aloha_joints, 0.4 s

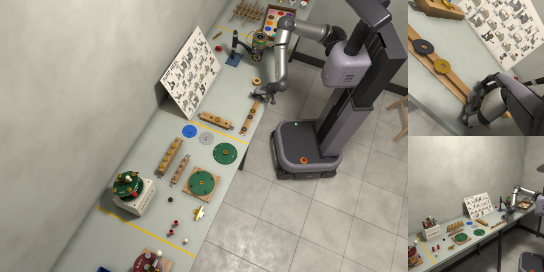R joints 112 7 49 111 -111 -73 139, 446 14 10, 0 0 -100, 86 -50 0, 24, tips 13 14 91, 13 65 91, 5 36 62, -9 34 56. Torso joints 697. Base. Camera 797 1096 1515, -2 -50 -87, -100 4 0
[1.954, 0.117, 0.861, 1.943, -1.943, -1.277, 2.425, 0.30, 0.013, 0.014, 0.091, 0.013, 0.065, 0.091, 0.005, 0.036, 0.062, -0.009, 0.034, 0.056, 0.697, 0.000, 0.000, 0.000]

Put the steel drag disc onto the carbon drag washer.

[1.954, 0.117, 0.861, 1.944, -1.942, -1.278, 2.425, 0.20, 0.014, 0.019, 0.090, 0.015, 0.057, 0.091, 0.005, 0.036, 0.063, -0.009, 0.034, 0.056, 0.697, 0.000, 0.000, 0.000]
